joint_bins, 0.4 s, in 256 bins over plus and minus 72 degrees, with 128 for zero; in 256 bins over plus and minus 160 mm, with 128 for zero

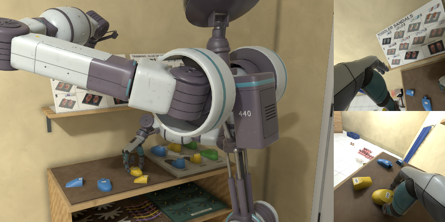R joints 40 35 -30 85 78 -79 -48, 647 -210 33, -16 6 -98, 33 94 1, 25, tips 21 25 153, 22 87 154, 9 53 89. L joints 119 41 -88 113 74 -86 73, 649 67 520, 0 0 -100, -100 0 0, 119, tips 22 14 152, 30 -130 154, 6 -130 154. Torso joints 557. Camera -486 877 688, 63 -75 -22, -77 -64 0

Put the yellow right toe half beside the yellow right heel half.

125 132 132 142 125 129 147 19 128 132 127 128 125 127 128 128 123 128 128 128 128 128 128 128 255 128 128 128 128 128 128 128 128 128 128
